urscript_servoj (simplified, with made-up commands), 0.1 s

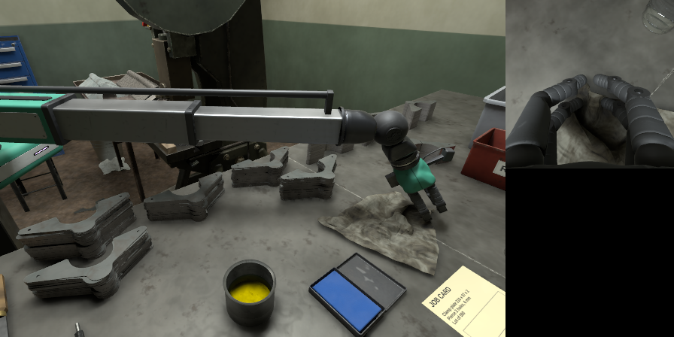R joints -2 288 288 0 -55 90, 1245 52 785, 58 3 -82, 5 -100 0, 8, tips 18 -11 147, 18 13 147, -18 23 146, -18 -18 146. Torso joints 654. Camera 899 -538 1220, -12 85 -52, 99 14 -1
servoj([-0.0432, 0.288, 0.288, 0.0000, -0.9556, 1.5677])
rq_move(240)
set_thumb([0.018, -0.011, 0.147])
set_index([0.018, 0.013, 0.147])
set_middle([-0.018, 0.023, 0.146])
set_ring([-0.018, -0.018, 0.146])
set_torso([0.654])

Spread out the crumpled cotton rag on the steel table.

servoj([-0.0430, 0.288, 0.288, 0.0061, -0.9576, 1.5655])
rq_move(255)
set_thumb([0.018, -0.006, 0.147])
set_index([0.018, 0.008, 0.147])
set_middle([-0.018, 0.018, 0.146])
set_ring([-0.018, -0.015, 0.146])
